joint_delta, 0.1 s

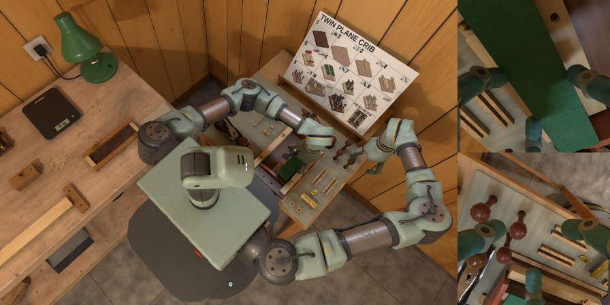R joints 96 36 -109 80 -109 90 16, 578 -249 145, 0 0 -100, -100 1 0, 61, tips 0 -38 147, 33 19 147, -33 19 147. L joints 71 2 -86 89 -147 115 138, 441 -75 80, 0 2 -100, -1 100 2, 62, tips 0 43 147, 31 -17 146, -32 -19 146. Torso joints 429. Base. Camera -53 -159 1153, 28 27 -92, 70 -72 0

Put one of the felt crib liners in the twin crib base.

Rt500499500i500500500m500500500 L493496499484496493501485t500488498i498506499m505510497 B500500500
